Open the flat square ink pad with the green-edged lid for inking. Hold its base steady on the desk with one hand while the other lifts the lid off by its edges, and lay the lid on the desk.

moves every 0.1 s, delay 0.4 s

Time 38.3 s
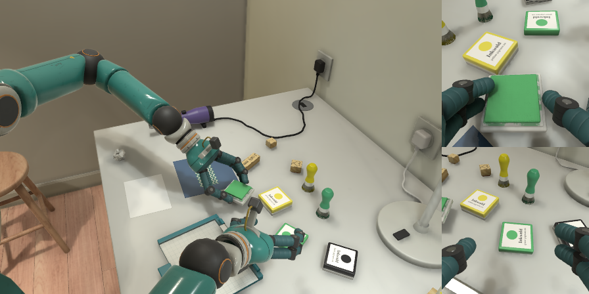C537 R525636366553551567582487445078t500452646i512546646m488547647e450601266 L508652412570561462445512417051t500535645i512472646m488462647e410603480

hold
hold
R499499499
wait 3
L506497506500498500500
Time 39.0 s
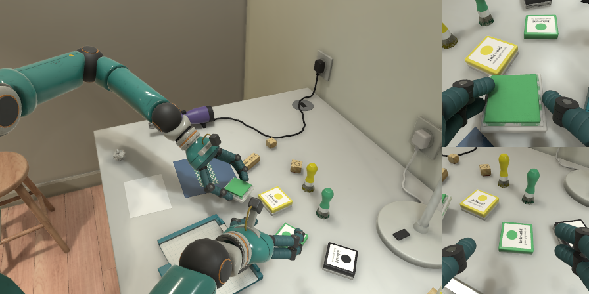C537 R525636366553551567582487445078t500452646i512546646m488547647e450601266 L508651412570561462445512417051t500535645i512472646m488462647e410601481

L513493513500497500500
L522490522500495501500
L529489530501493501500
L533490535501492500500
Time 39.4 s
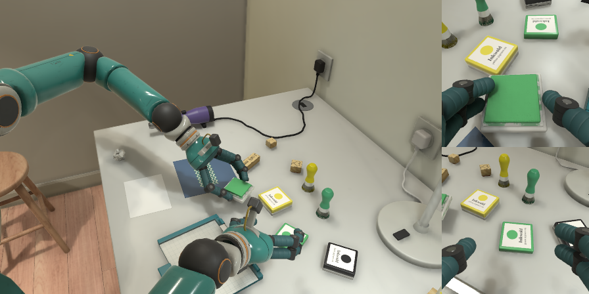C537 R524635366553551567582487445078t500452646i512546646m488547647e450601266 L508651412570561462445512417051t500535645i512472646m488462647e410601481

L535494537500492500500
L535497537500492500500
L535498536500491500500
L535499536500491500500
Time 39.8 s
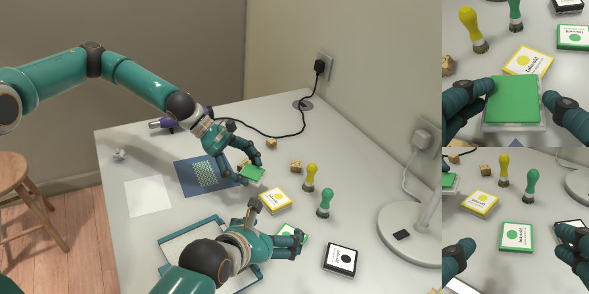C537 R524635366553551567582487445078t500452646i512546646m488547647e450601266 L519646423572562469453512413051t500535645i512472646m488462647e413598480

L535500537500491500500
L536501537501491499500
L535503537501492499500
L533507535500492499500
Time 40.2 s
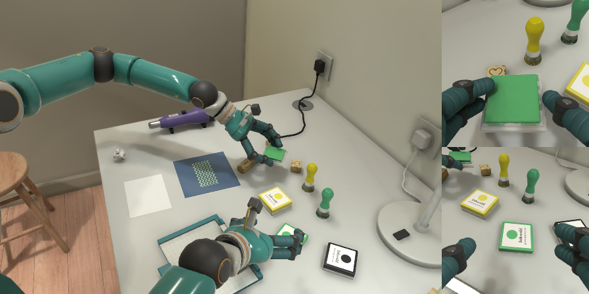C537 R524635366553551567582487445078t500452646i512546646m488547647e450601266 L535645439575562478464511407051t500535645i512472646m488462647e420600477

L529513531500492499500
L519523520501492499500
L509529509501493499500
L502522503
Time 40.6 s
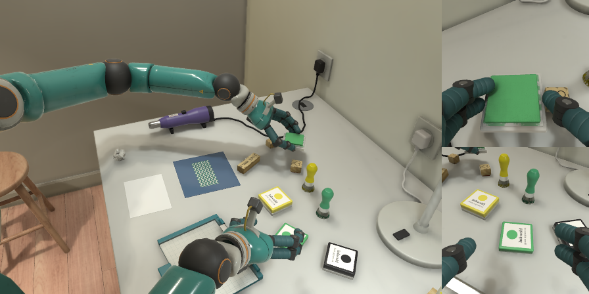C537 R524635366553551567582487445078t500452646i512546646m488547647e450601266 L551646455578562487475511404051t500535645i512472646m488462647e429606470

L500512501500497500500
L500507500
L500505499
L500503500
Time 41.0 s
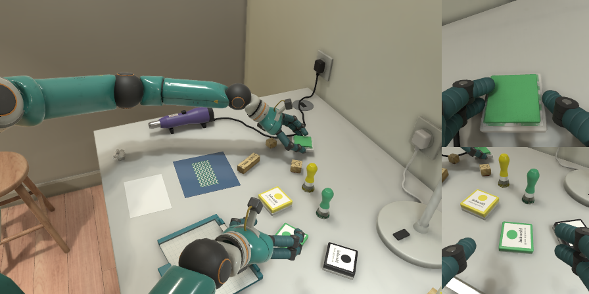C537 R524635366553551567582487445078t500452646i512546646m488547647e450601266 L558656462579561495485511402051t500535645i512472646m488462647e437612462

hold
hold
Lt500496500m500507499
L500501500t500501500m500501500
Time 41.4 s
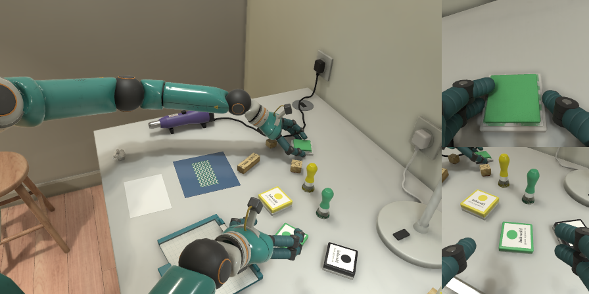C537 R524635366553551567582487445078t500452646i512546646m488547647e450601266 L558659462579561496487511402051t500535645i512472646m488462647e438613461

L500500500t500502500i500498500m500498500
Lt500503500i500497500m500497500
L500500500t500504500i500495500m500496500
L500498500t500508500i500487500m500493500
L500491500t500510500i500487501
L499482499t500507500i500489501m500498500
L495472498t500502500
L489465496
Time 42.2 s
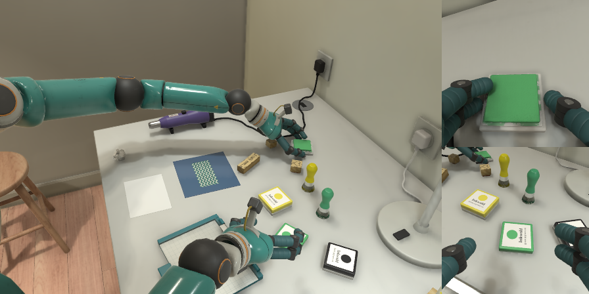C537 R524635366553551567582487445078t500452646i512546646m488547647e450601266 L558659462579561496487511402056t500538645i512470646m488459647e438613461

L482463494m500501500
L477466491
L478474491
L484482493
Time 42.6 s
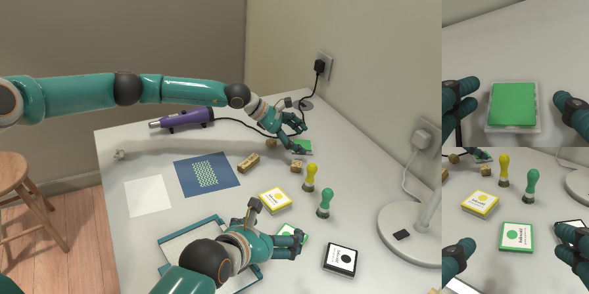C537 R524635366553551568582487445078t500452646i512546646m488547647e450601266 L557652462579561497487512402074t500546645i512457647m488454647e436610464

L492490497
hold
hold
hold
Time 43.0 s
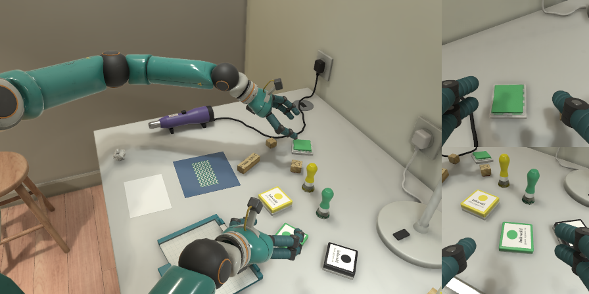C537 R524635366553551568582487445078t500452646i512546646m488547647e450601266 L548637459579561497487512402073t500546645i512456647m488455647e428600472

hold
hold
hold
hold
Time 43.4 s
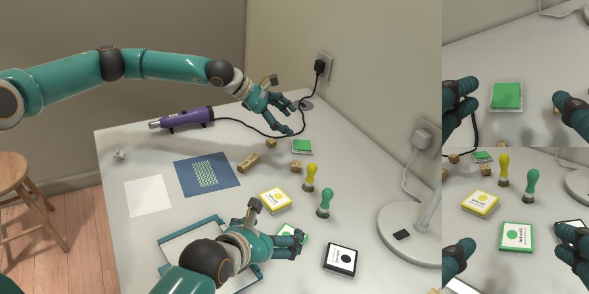C537 R524635366553551567582487445078t500452646i512546646m488547647e450601266 L546635458579561497487512402073t500546645i512456647m488455647e426598474

hold
hold
hold
hold
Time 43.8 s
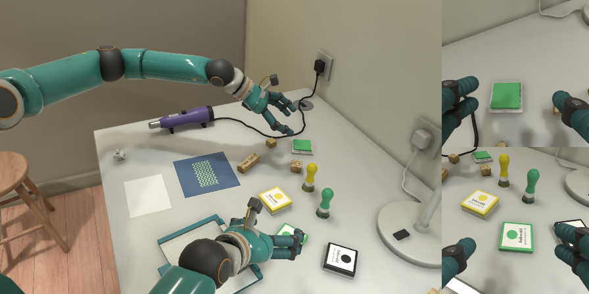C537 R524635366553551567582487445078t500452646i512546646m488547647e450601266 L546635458579561497487512402073t500546645i512456647m488455647e426598474

hold
hold
hold
hold
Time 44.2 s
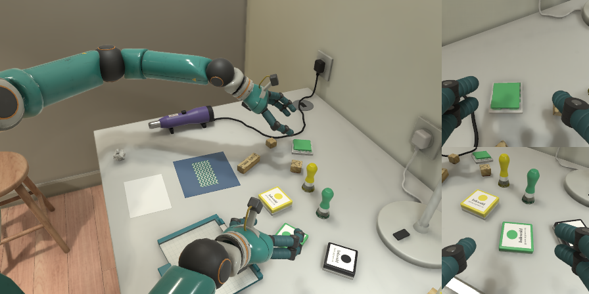C537 R524635366553551567582487445078t500452646i512546646m488547647e450601266 L546635458579561497487512402073t500546645i512456647m488455647e426598474

done
